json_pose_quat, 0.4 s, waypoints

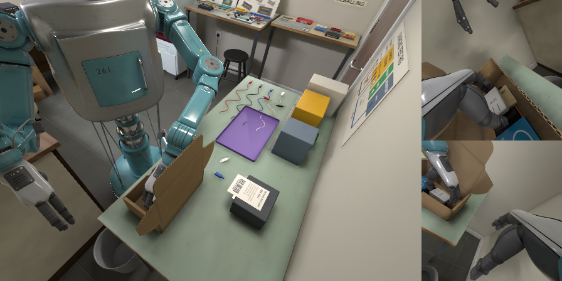R 518 -279 152, 0 0 -100, 97 25 0, 96, tips 15 -12 123, 21 106 124, 4 106 125. L 558 -45 36, 0 0 -100, -40 91 0, 69, tips 15 -5 124, 21 -88 125, 4 -88 125. Base. Camera 876 -109 644, -53 41 -74, 55 83 7
{"right": {"position": [0.518, -0.279, 0.152], "rotation": [0.000, 0.614, 0.789, -0.001], "gripper": 0.096, "thumb": [0.015, -0.012, 0.123], "index": [0.021, 0.106, 0.124], "middle": [0.004, 0.106, 0.125]}, "left": {"position": [0.558, -0.045, 0.036], "rotation": [0.002, 0.207, -0.978, 0.000], "gripper": 0.069, "thumb": [0.015, -0.005, 0.124], "index": [0.021, -0.088, 0.125], "middle": [0.004, -0.088, 0.125]}, "base": [0.000, 0.000, 0.000]}

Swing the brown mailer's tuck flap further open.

{"right": {"position": [0.523, -0.260, 0.166], "rotation": [0.005, 0.607, 0.794, 0.006], "gripper": 0.076, "thumb": [0.015, 0.002, 0.125], "index": [0.021, 0.090, 0.125], "middle": [0.004, 0.091, 0.125]}, "left": {"position": [0.552, -0.032, 0.078], "middle": [0.004, -0.089, 0.125]}}
